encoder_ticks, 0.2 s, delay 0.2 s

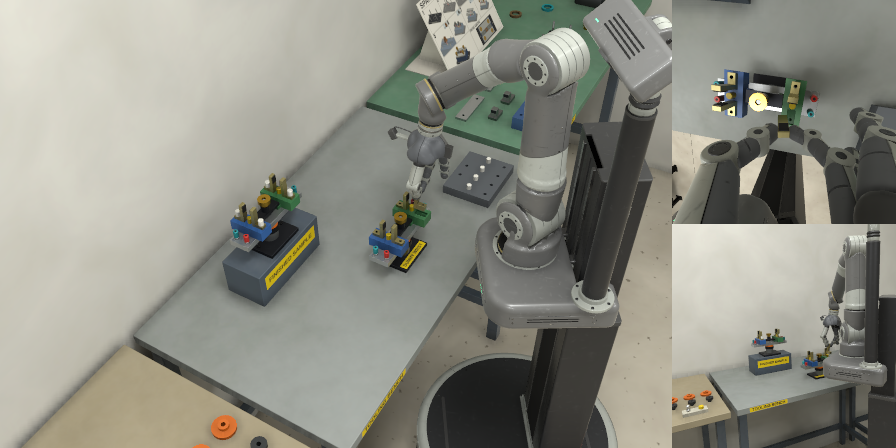R joints 51 -6 -1 138 -4 55 43, 290 -231 199, 12 7 -99, -44 -89 -12, 10, tips 0 -18 175, 30 95 177, 0 15 178, -30 100 175. Torso joints 783. Base. Camera 386 1240 1494, 6 -72 -69, -100 -3 -6
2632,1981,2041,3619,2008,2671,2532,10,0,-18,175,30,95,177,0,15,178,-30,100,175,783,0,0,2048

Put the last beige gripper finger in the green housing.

2637,2009,2039,3628,2023,2614,2584,0,0,-1,168,30,95,177,0,-13,164,-30,99,175,783,0,0,2048
